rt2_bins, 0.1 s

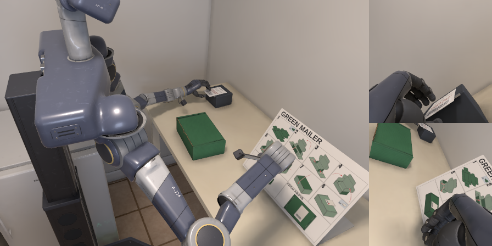R 519 -234 167, 0 0 -100, 57 82 1, 0, tips 15 41 123, 22 51 126, 4 49 125, -13 51 122, -28 85 109. L 667 494 82, 82 7 -57, -57 -5 -82, 30, tips 15 -24 124, 21 -69 125, 4 -69 126, -12 -70 122, -28 -72 109. Base. Camera 25 -754 881, 31 75 -59, 93 -37 2

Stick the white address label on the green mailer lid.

0 128 128 128 128 128 128 255 128 128 128 128 128 128 128 128 128 128 128 128 128 128 128 128 128 128 128 128 128 174 128 128 128 128 128 128 128 128 128 128 128 128 128 128 128 128 128 128
